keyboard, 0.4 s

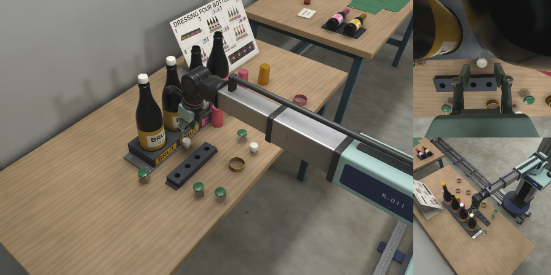R -70 823 875, -18 97 14, 62 0 79, 50. Camera 911, 0 70 71, 100 0 0

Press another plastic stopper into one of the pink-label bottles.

> f5
